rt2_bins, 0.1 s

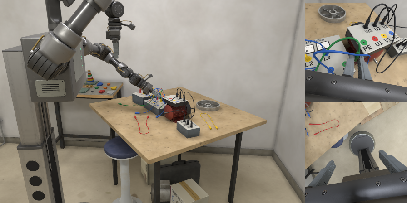R 312 54 524, 0 0 -100, 0 -100 0, 110. L 580 473 157, 80 -13 -58, -16 -99 0, 11. Base. Camera 366 -1183 709, 10 94 -34, 99 -10 0

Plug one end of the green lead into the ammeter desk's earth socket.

0 128 128 128 128 128 128 0 128 128 128 128 128 128 255 128 128 128
